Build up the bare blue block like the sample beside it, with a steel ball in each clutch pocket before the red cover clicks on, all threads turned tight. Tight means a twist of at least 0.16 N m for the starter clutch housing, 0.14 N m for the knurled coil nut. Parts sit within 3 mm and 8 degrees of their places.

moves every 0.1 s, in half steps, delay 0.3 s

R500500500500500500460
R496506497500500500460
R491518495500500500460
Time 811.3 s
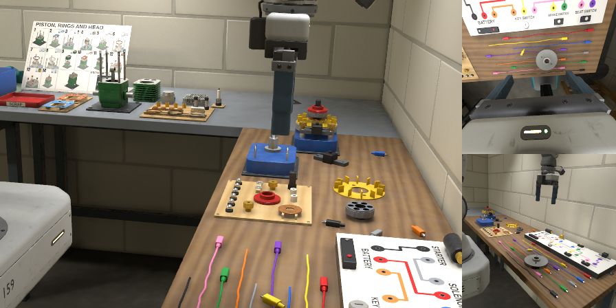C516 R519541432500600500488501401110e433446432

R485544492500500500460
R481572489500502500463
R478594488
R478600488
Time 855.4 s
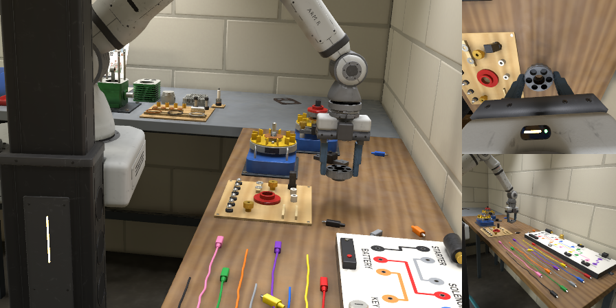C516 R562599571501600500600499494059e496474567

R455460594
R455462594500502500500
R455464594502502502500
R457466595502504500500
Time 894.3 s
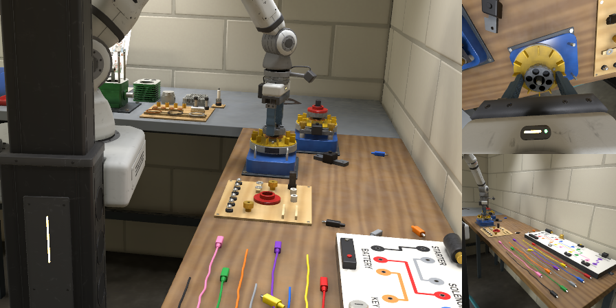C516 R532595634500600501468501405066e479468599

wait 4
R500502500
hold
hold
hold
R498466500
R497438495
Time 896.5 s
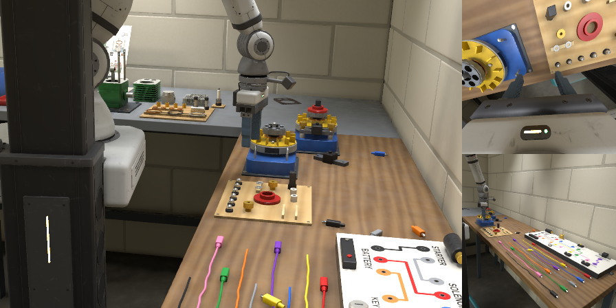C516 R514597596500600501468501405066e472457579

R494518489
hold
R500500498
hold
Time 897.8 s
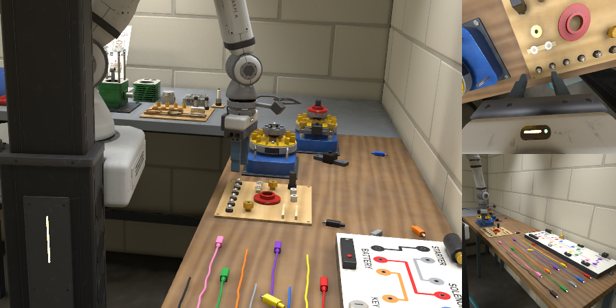C516 R510607588500600500468501405041e480462579

R498524500
R500520500
R500514500
hold
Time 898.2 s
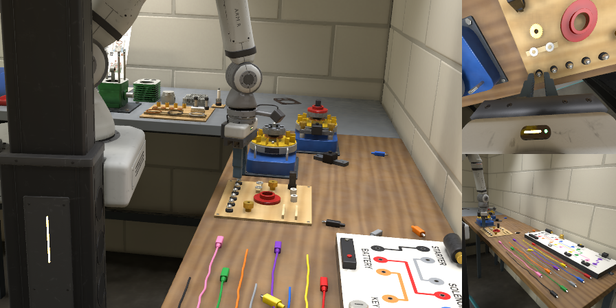C516 R510612588500600500468500405020e484465580

hold
hold
R500500500500500500488
hold
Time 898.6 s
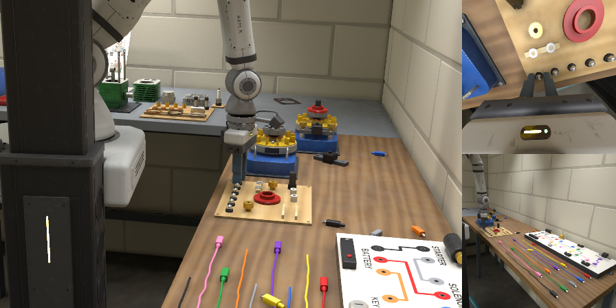C516 R510615588500600500468500405020e486467580

hold
hold
hold
hold
hold
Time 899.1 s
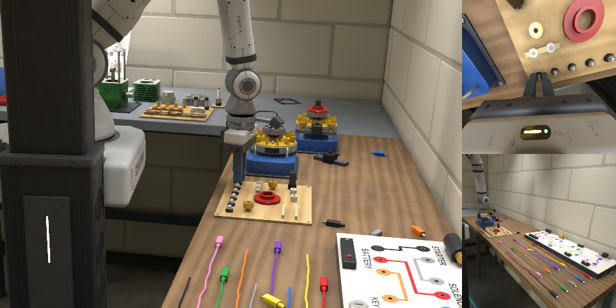C516 R510615588500600500468501405010e486467580

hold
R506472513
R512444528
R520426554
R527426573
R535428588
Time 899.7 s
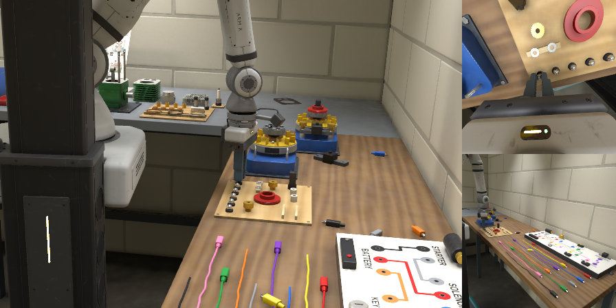C516 R511610590500600500468501405010e481463580

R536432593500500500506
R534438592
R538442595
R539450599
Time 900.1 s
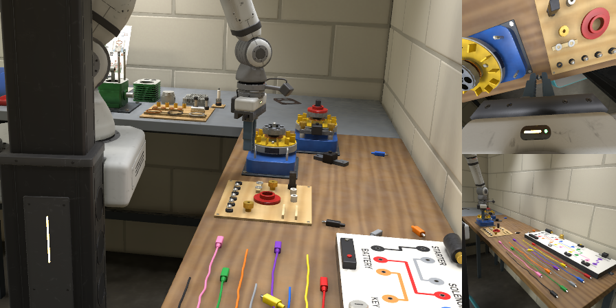C516 R517595606500600500468500405011e471458585

R537462599
R531492584
R523520560
R512538530
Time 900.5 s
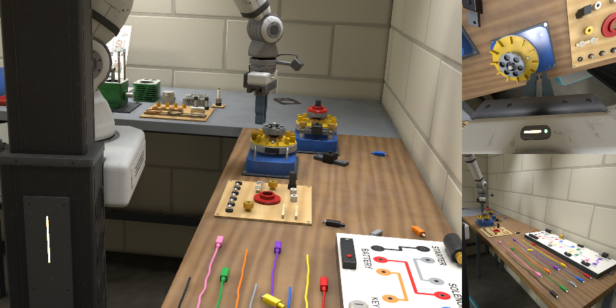C516 R524585626500600500468500405010e470459591

R504536511
R500522500
hold
hold
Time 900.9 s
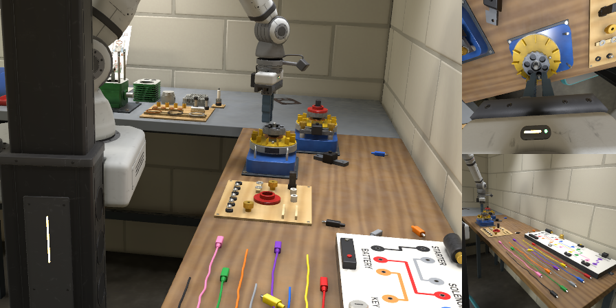C516 R527590634500600500468500405010e474464597

hold
R500500500500500500510
R500500500500500500506
hold
hold
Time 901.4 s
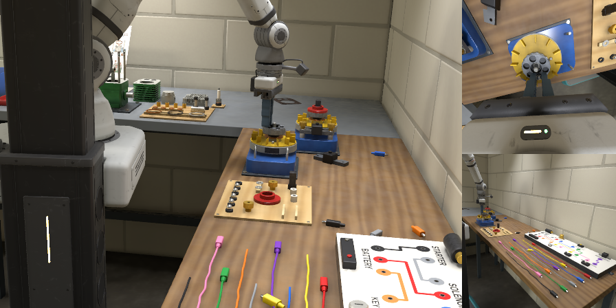C516 R527591634500600501468501405010e475465598

hold
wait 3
R499474496500504500503
R494452487500506500500
R485462455500508500500
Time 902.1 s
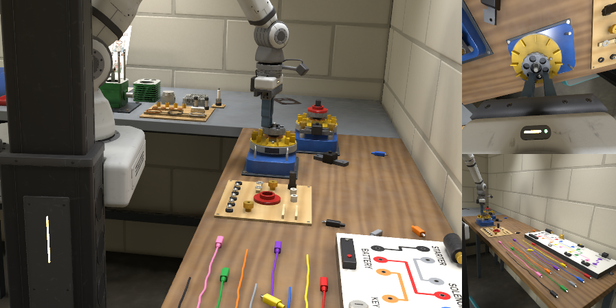C516 R527591634500600501468501405016e475465598

R474494423500510500500
R470520404500512500500
R466526404500512500500
R466532406500512500500
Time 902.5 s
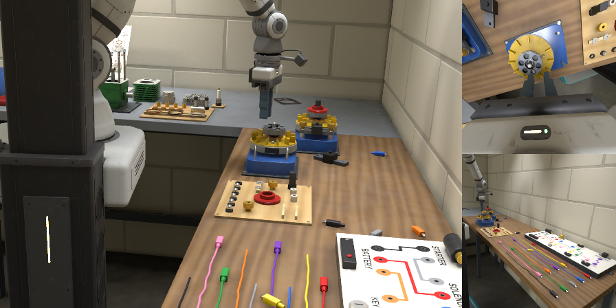C516 R524586626500600501463501407019e470460592

R468534408500512500500
R470536408498512500500
R470538408498512500500
R468542408500512502500
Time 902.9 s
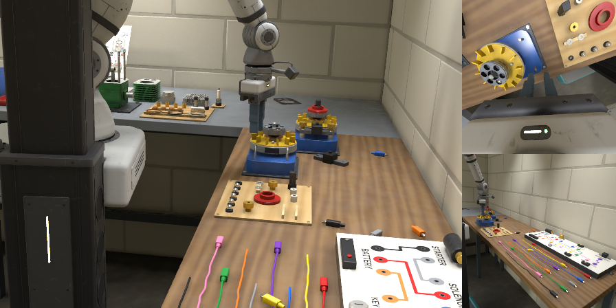C516 R518592607501600501455501411019e470457584

R469544412500512502500
R475542425498510500500
R479538440498508500500
R486532459
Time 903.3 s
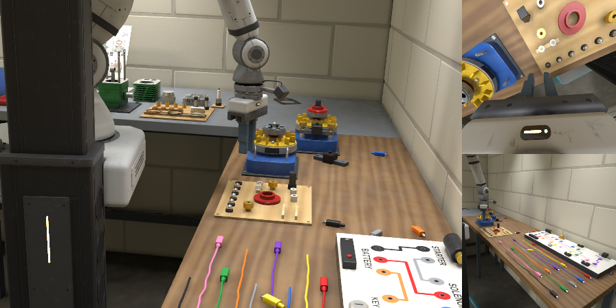C516 R512600589500600501448501415019e473458577

R492524474500504500500
R496514489
hold
hold
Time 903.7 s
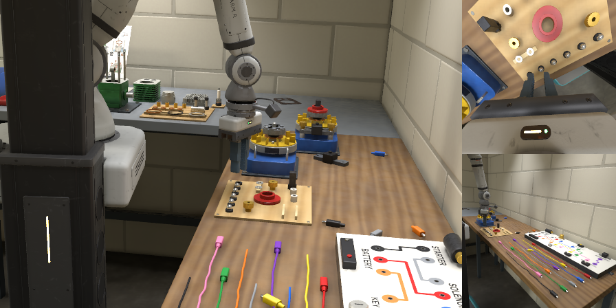C516 R509607579500600501444501417019e479460573

hold
hold
R500520500
R500538500500498500500
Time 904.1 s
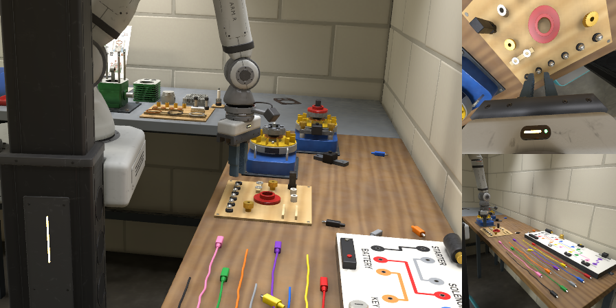C516 R509608579500600500444501417019e479461573

R502542500
R502526500
R500512500
hold
hold
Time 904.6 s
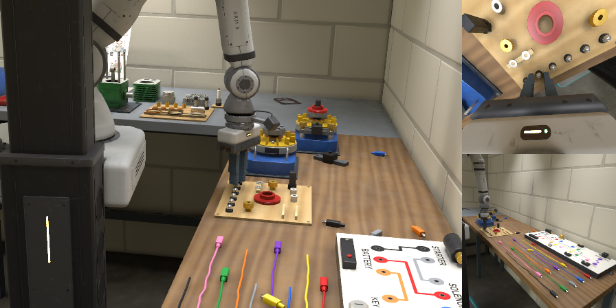C516 R509614579500600500445500417019e486466574

hold
R500500500500500500489
R500500500
hold
hold
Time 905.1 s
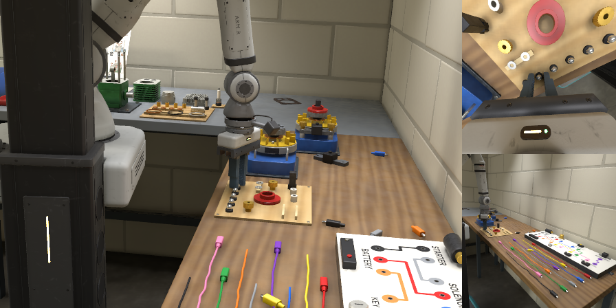C516 R509615579500600500445501417019e486466574

hold
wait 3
R504474511500502500500
R512448524500504500500
R525432548500506500500
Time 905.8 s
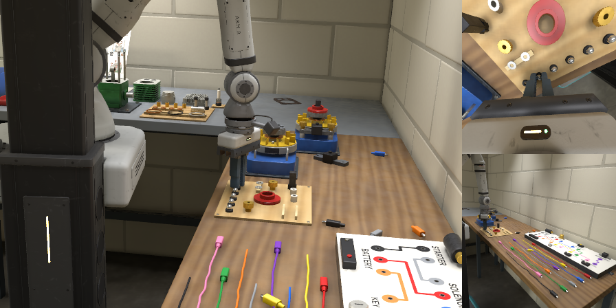C516 R509615579500600500445500417010e486466574

R534434566500508500500
R543436577500508500500
R542438581500508500500
R542444583500508500500
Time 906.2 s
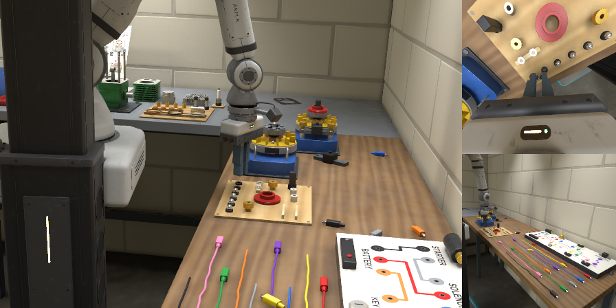C516 R512605585500600500442501418010e477460577

R543448586500508500500
R545452588500508500500
R547456590502508500500
R549466591502508500500
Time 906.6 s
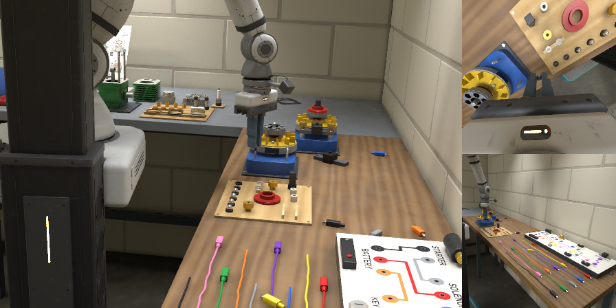C516 R520593602500600500438500422010e471458583

R547478590502506500500
R537504573500506500500
R527526551500506500500
R514538525
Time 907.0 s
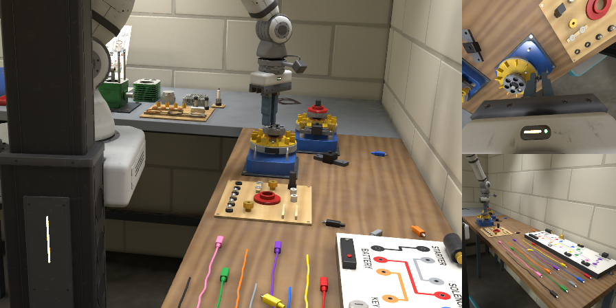C516 R530585620500600500433500425010e473461590

R505534509
R500520500
hold
R500500500
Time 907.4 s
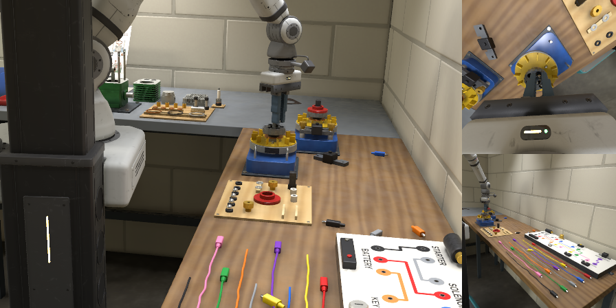C516 R534590629500600500431500427010e478466595

hold
hold
R500500500500500500506
hold
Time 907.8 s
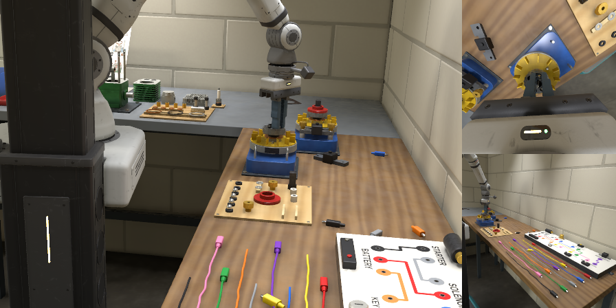C516 R534591629500600500431500427010e479466595

hold
hold
hold
hold
R497472493500500500503
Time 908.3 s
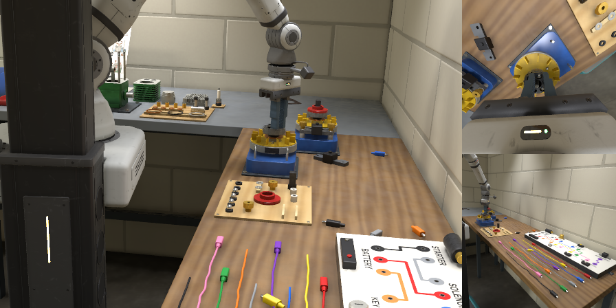C516 R534591629500600500431500427016e479466595

R493452481
R477462450
R462496419
R455520402
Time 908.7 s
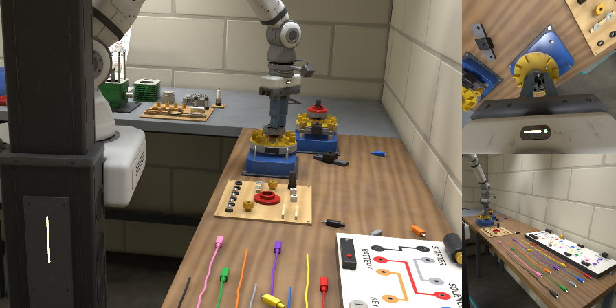C516 R534587628500600500431500427019e476464593

R453526398
R453532400
R455534402
R457536402
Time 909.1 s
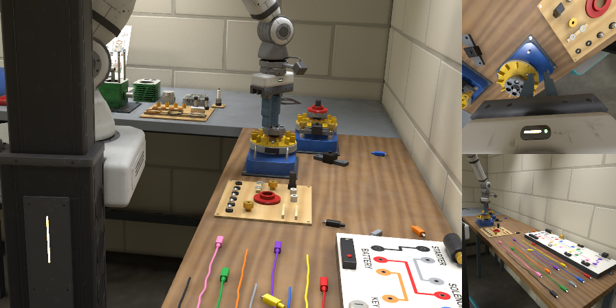C516 R525588610500600501431501427019e472458585

R456538404
R456542404
R456544408
R464540420
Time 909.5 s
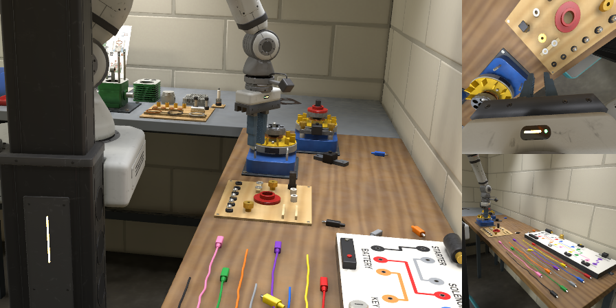C516 R517596590500600501431501427019e472457576

R470536435
R480532456
R488526474
R494516487
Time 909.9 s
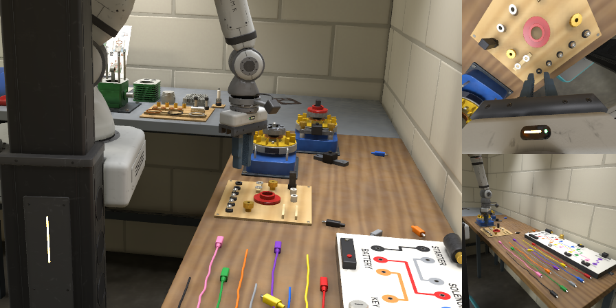C516 R509604574500600501431501428019e476458569

hold
hold
hold
hold
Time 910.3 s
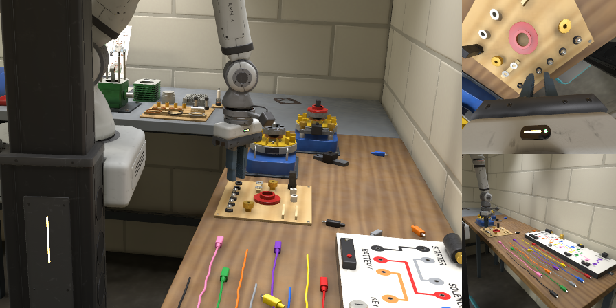C516 R508608570500600500431500427019e480460567

R500520500
R500538500
R500540500
R502526500
hold
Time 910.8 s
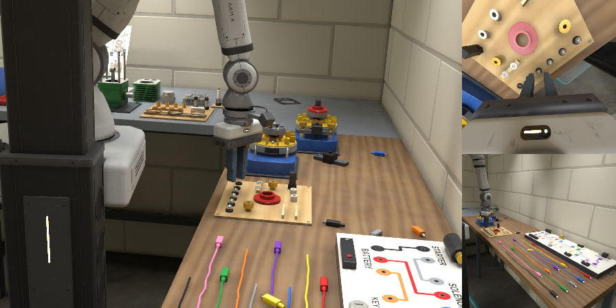C516 R508610570500600500431500428019e483463568

R500504500
hold
hold
hold
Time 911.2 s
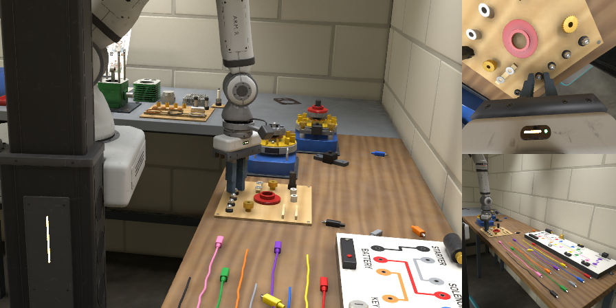C516 R508615570500600500431500428019e487466568

R500500500500500500489
hold
hold
hold
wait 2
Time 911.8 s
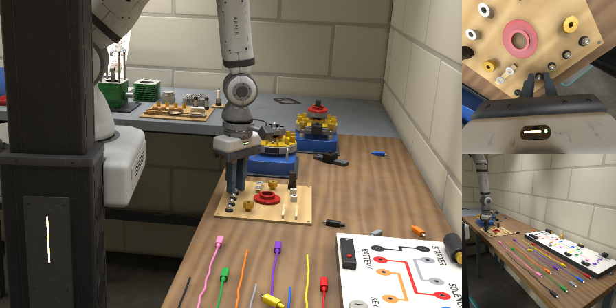C516 R508615570500600500431500428013e487466568

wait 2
R501470506
R504440515
R513426545
R523434572
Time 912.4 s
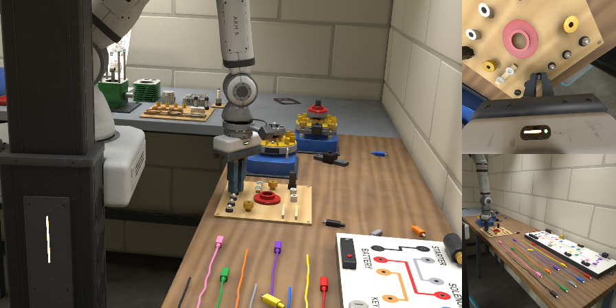C516 R508613570500600500431500428010e485464568

R534444594
R535448599
R535452601
R535456601
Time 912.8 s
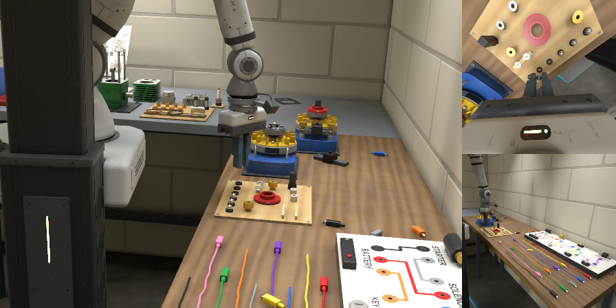C516 R512600583500600500431500428010e473457574

R535460603
R535462603
R536464605
R536468607
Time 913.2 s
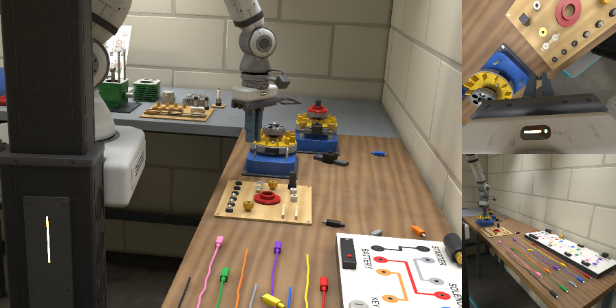C516 R519591603500600500431500427010e469456582

R536476607
R534488605
R529510586
R521530560
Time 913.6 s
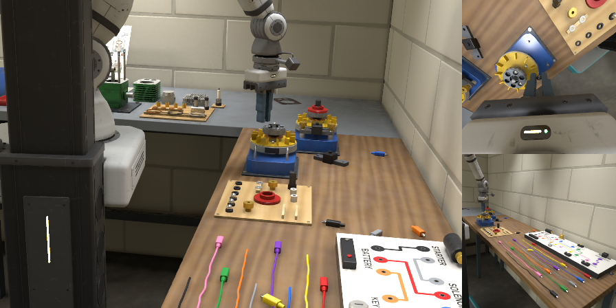C516 R525584625500600500431500427010e470459591

R512538530
R504534511
R500522500
hold
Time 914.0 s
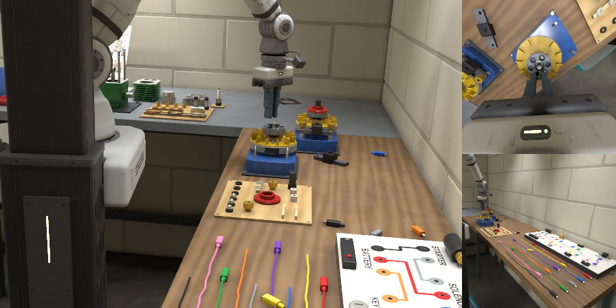C516 R530588638500600500431500427010e475466599

hold
hold
R500500500500500500506
hold
